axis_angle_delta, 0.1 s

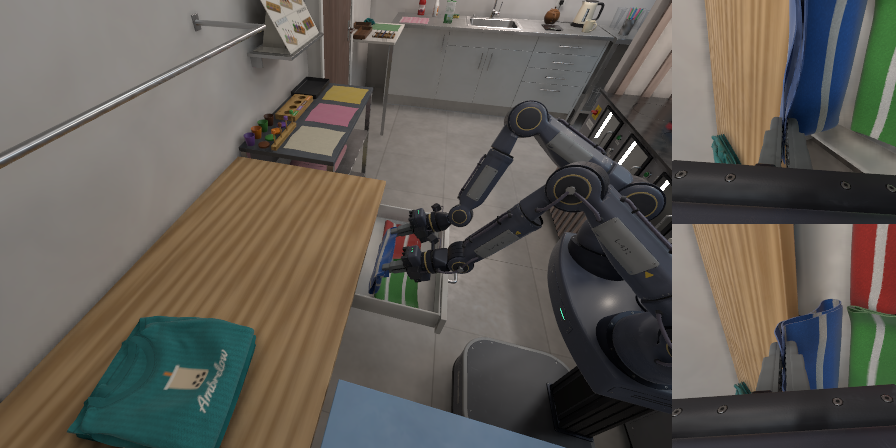R 641 -158 881, 84 7 -53, -54 0 -84, 4. L 641 5 880, 85 0 -53, -53 0 -85, 4. Base. Camera 623 625 1650, 21 -69 -69, -96 -29 0

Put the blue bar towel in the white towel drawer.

right position: -0.9 -0.1 -1.2; rotation: 0.00 1.00 0.00 0.6; gripper: 0.0
left position: -0.8 0.0 -1.1; rotation: -0.05 1.00 0.00 1.1; gripper: 0.0
base: 0.0 0.0 0.0
